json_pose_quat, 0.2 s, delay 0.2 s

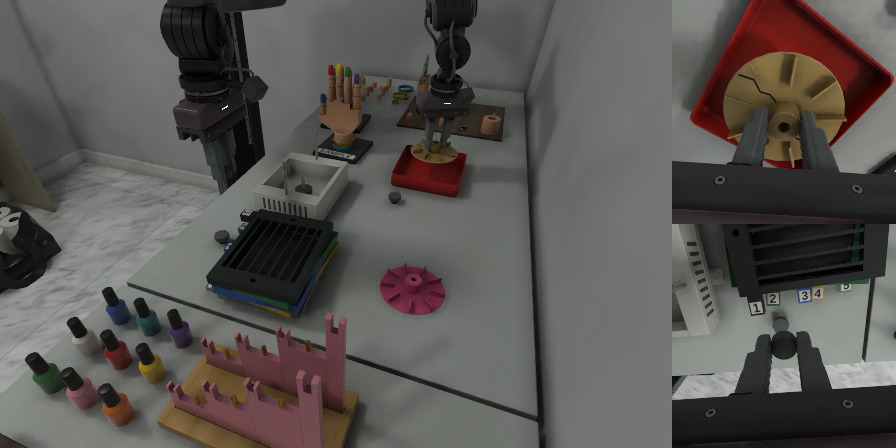R 533 -256 182, 0 0 -100, 56 -83 0, 21. L 548 254 90, -1 0 -100, -45 -89 0, 26. Base. Camera 1091 -424 495, -64 46 -61, 58 82 0
{"right": {"position": [0.533, -0.256, 0.182], "rotation": [0.001, -0.956, -0.294, 0.000], "gripper": 0.021}, "left": {"position": [0.548, 0.254, 0.090], "rotation": [0.002, -0.973, 0.232, 0.003], "gripper": 0.026}, "base": [0.000, 0.000, 0.000]}

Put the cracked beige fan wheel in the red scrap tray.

{"right": {"position": [0.532, -0.256, 0.182], "rotation": [0.001, -0.956, -0.293, 0.000], "gripper": 0.000}, "left": {"position": [0.547, 0.253, 0.080], "rotation": [0.002, -0.973, 0.233, 0.001], "gripper": 0.000}}
